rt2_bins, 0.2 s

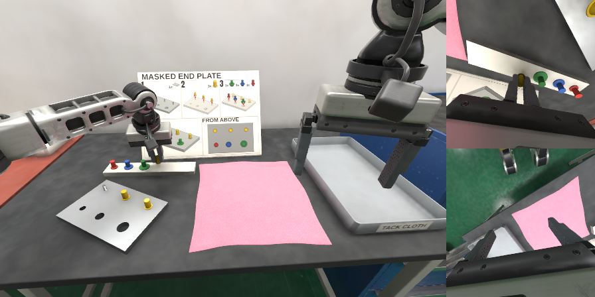R 392 -95 1030, 0 0 -100, 0 100 0, 110. L 563 341 869, 21 9 -97, -39 92 0, 12. Base. Camera 127 22 1213, 82 20 -53, 24 -97 0

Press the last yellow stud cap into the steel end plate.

0 128 128 128 128 128 128 0 117 135 148 128 128 131 228 128 128 128
